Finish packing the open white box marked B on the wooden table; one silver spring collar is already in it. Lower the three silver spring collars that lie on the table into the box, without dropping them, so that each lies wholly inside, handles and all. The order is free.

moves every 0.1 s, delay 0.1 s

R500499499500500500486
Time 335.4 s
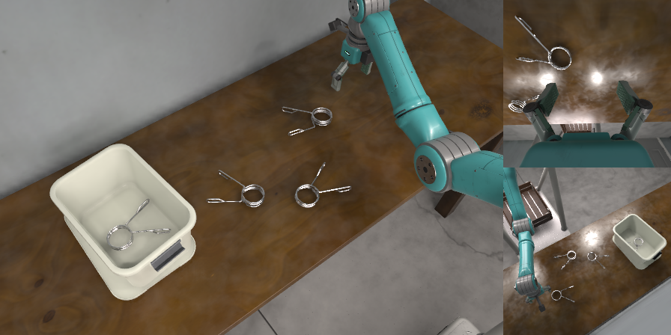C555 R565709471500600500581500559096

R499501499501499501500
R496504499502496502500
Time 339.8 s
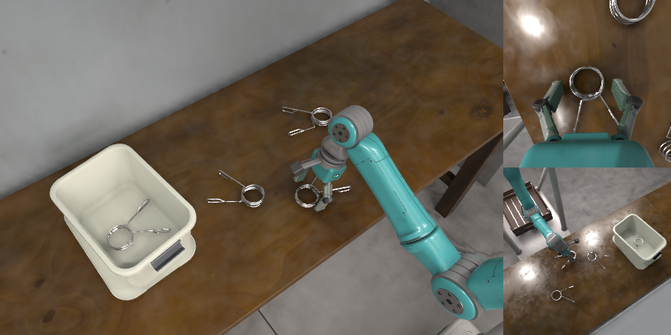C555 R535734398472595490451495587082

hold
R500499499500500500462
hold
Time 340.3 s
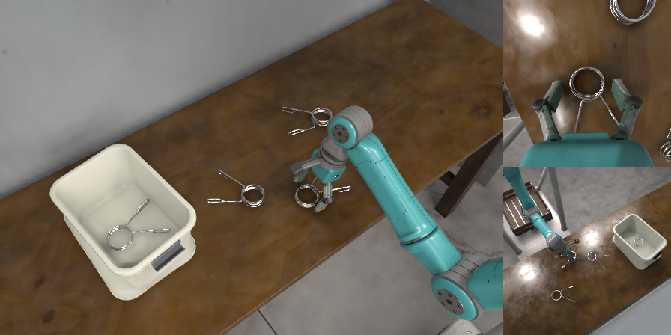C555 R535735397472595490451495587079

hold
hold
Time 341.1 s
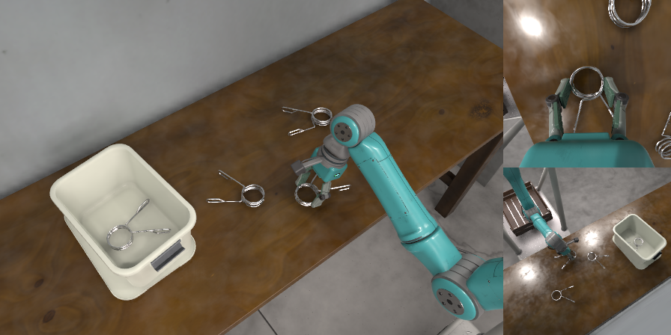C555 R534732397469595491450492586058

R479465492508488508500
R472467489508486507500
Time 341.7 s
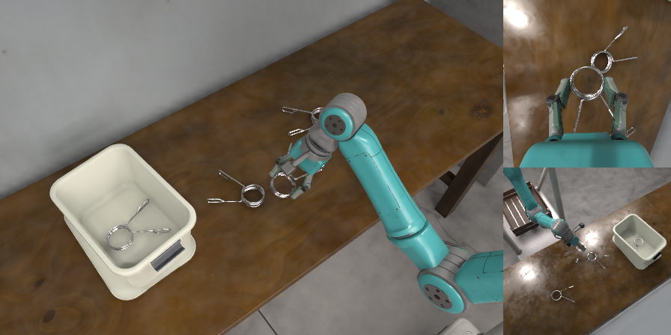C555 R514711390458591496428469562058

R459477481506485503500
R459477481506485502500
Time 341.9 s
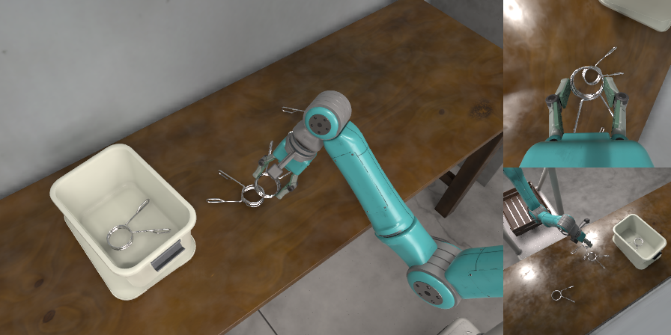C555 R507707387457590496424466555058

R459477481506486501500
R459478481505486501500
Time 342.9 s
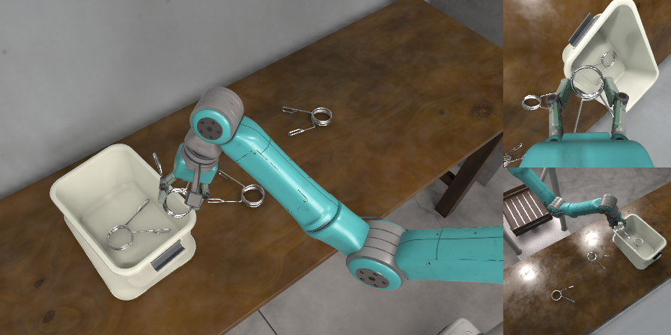C555 R459690363465593487407464493058

R469515482501483496500
R474523486500483496500
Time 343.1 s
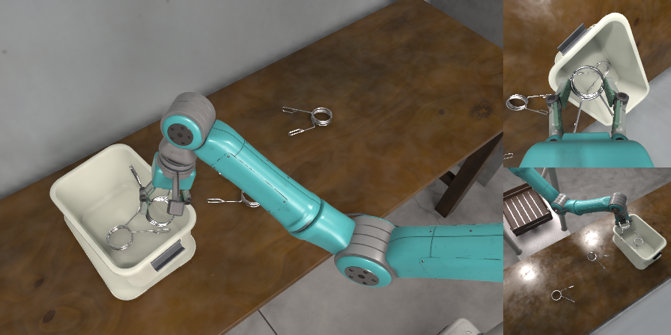C555 R453692360469594485407467483058

R480533491499484496500
R486541495498485496500
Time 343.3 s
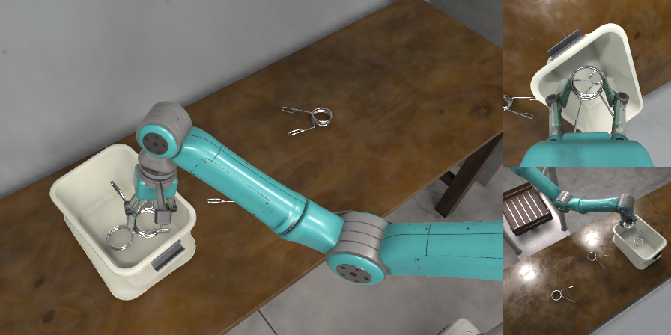C555 R447697356475595481409471471058

R494546499496488496500
R499545502496490496500
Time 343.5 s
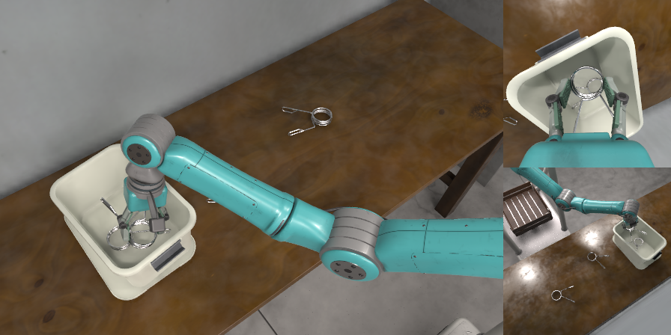C555 R443706355482596477412473461058

R502539503497493497500
R503529503497496498500
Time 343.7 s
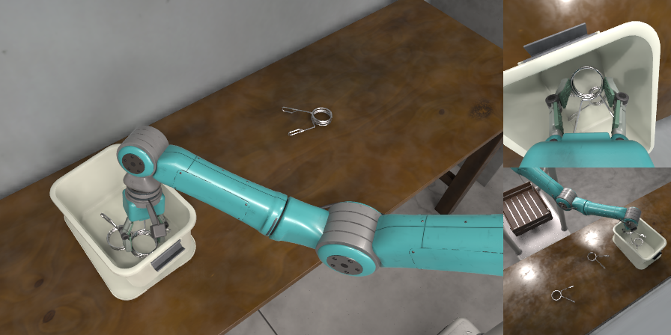C555 R442716355487595472415475454058

R503521502498497499500
R502514502499498499500
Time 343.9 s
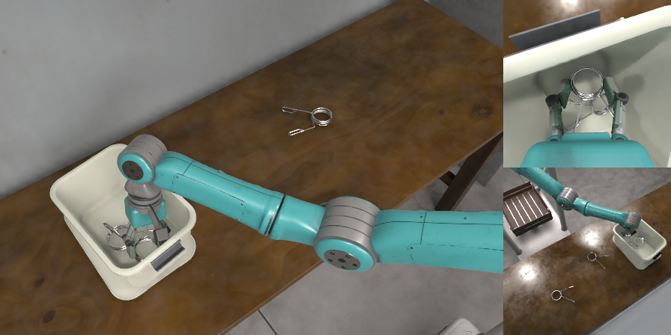C555 R443724355490595470416476452058

R502509501
R502505500500499500500
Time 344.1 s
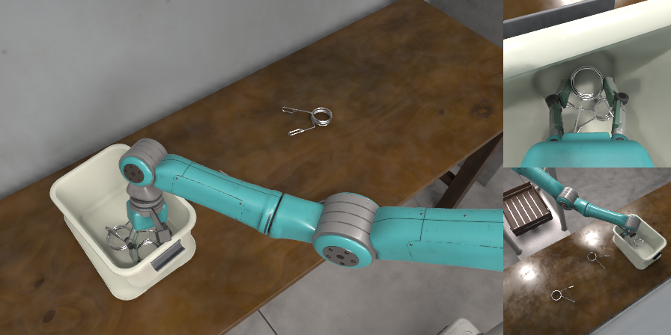C555 R443727356491595469416476451058

hold
R501499500
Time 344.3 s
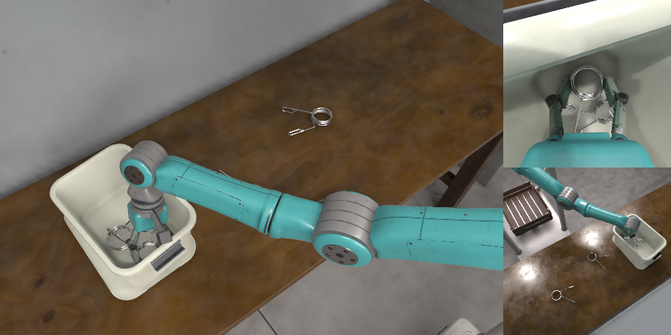C555 R443729356492594468417476450058

hold
hold
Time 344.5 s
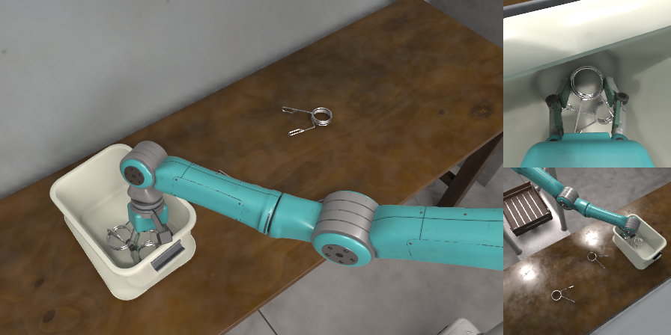C555 R443729356492594468417476450058

R501498500500500500514
hold
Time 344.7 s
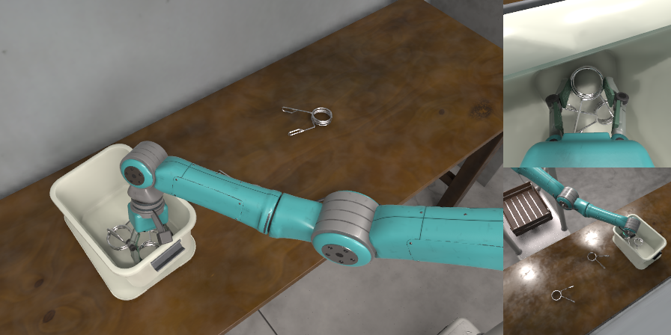C555 R443729356492594468417476450058

hold
hold
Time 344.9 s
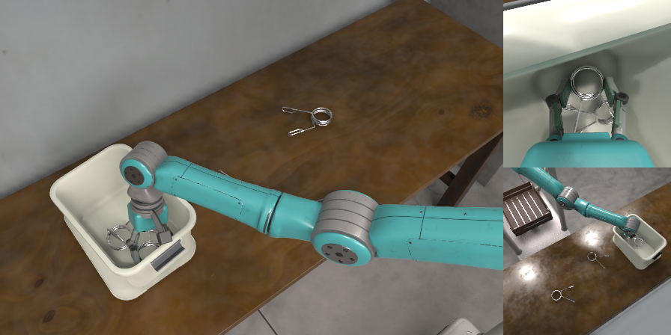C555 R443729356492594468417476450058

hold
hold
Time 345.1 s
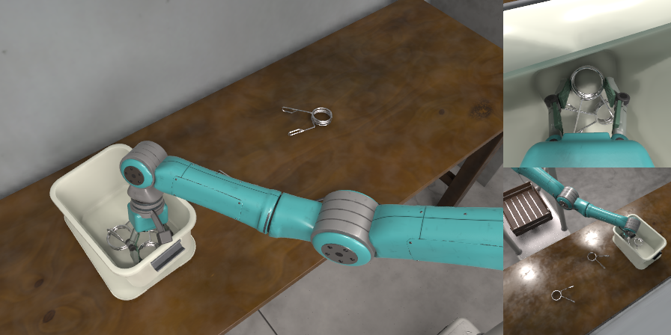C555 R443729356492594468417476450066

hold
hold
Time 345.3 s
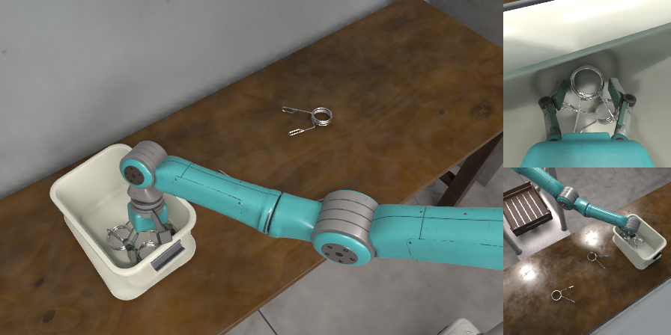C555 R443729356492594468417476450072

R501490500500501500500
R501480501501503499500
R501466503502506498500
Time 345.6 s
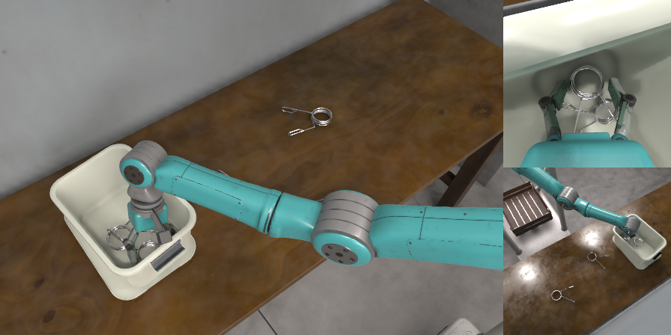C555 R443727356492595469416476451072

R501454506503509497500
R502449511503512497500
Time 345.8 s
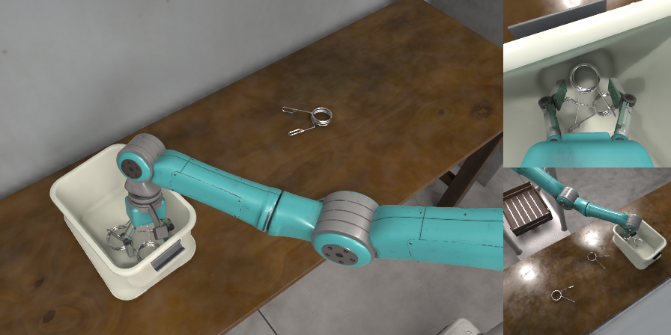C555 R443718357492595471413479455072

R505450516503513497500
R509456523503515497500
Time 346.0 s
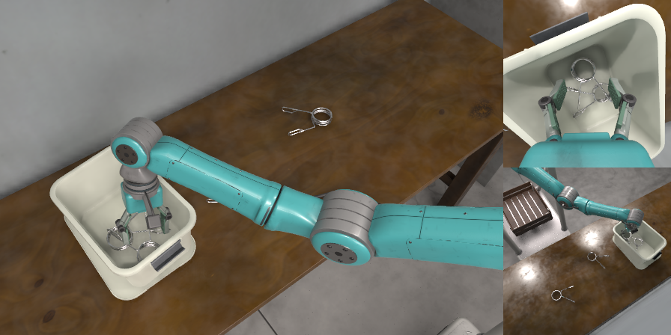C555 R443710359491596473410481461072

R512464528503516497500
R517476534503517497500
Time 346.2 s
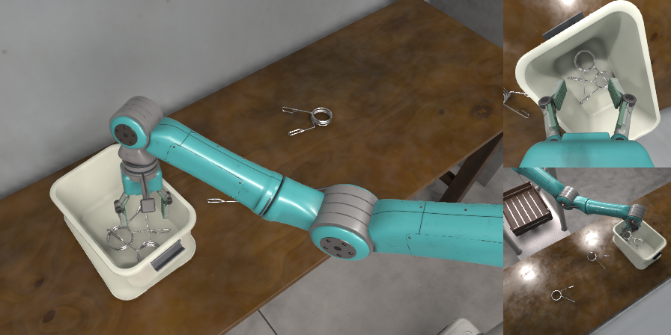C555 R445700364490597477406484471072

R522486538503517498500
R527498541502516498500
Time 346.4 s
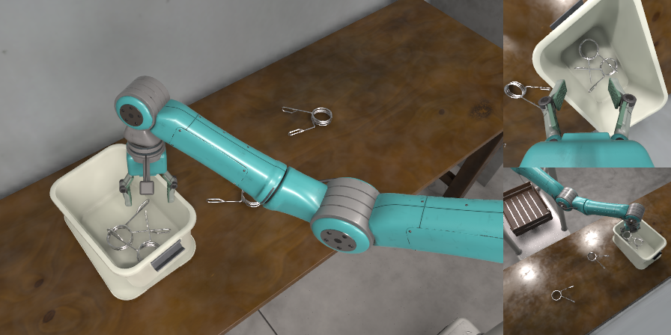C555 R448695371490597480402486484072

R529506541502515498500
R531510540502515499500
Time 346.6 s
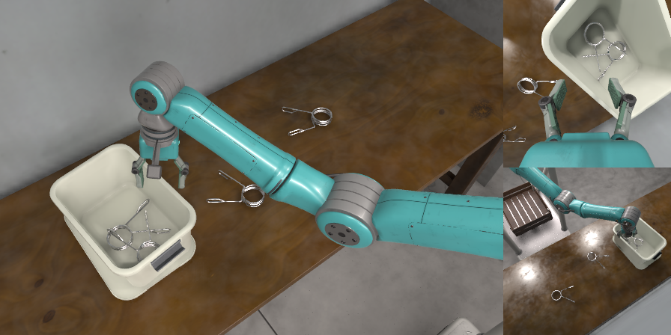C555 R454694381489598483401488496072

R532513539502514499500
R534515538502513498500
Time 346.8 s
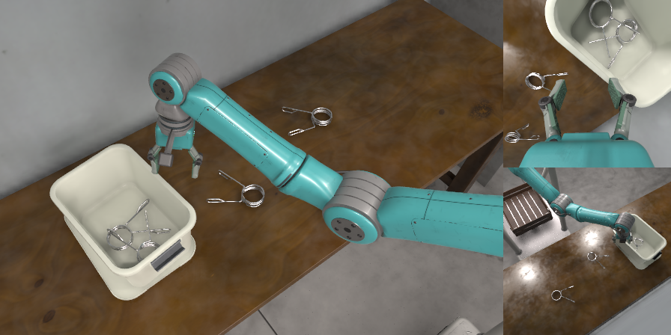C555 R460697389488598486401488507072

R535515537501513498500
R536515535501514498500
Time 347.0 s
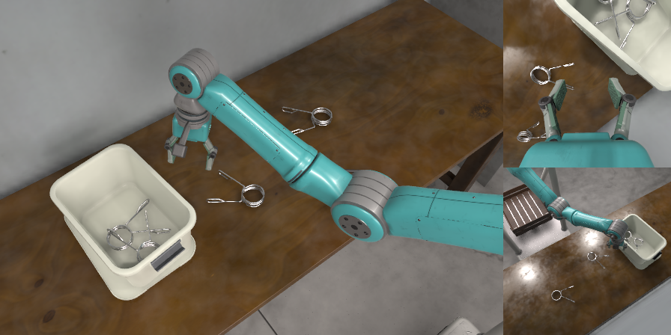C555 R467700398488599489402490517072

R538515534501514498500
R539514533501513498500
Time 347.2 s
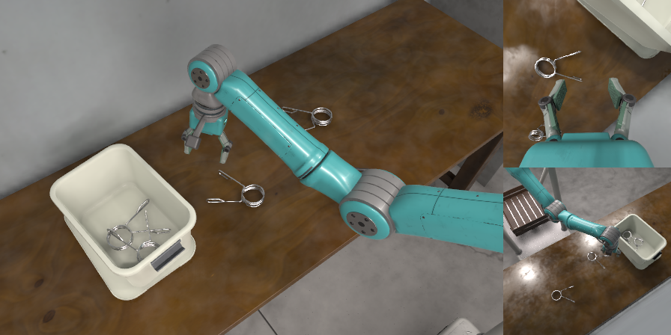C555 R475704406488599490404491528072

R539513533501513497500
R540513533501513497500
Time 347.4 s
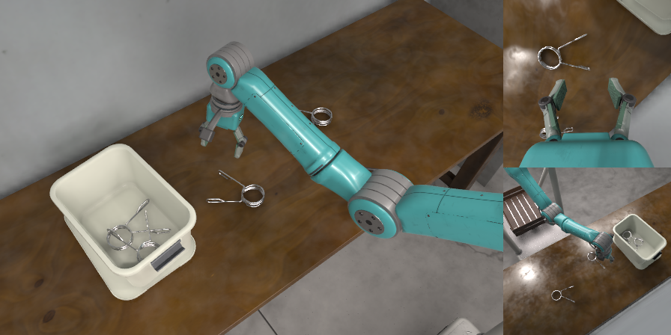C555 R484707414488599492408492537072

R541513532500512497500
R541513531500512497500
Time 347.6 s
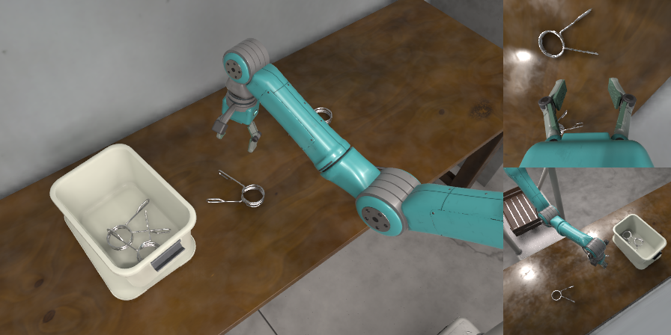C555 R492710421489599494412494546072

R541512531501513497500
R542512531501513497500
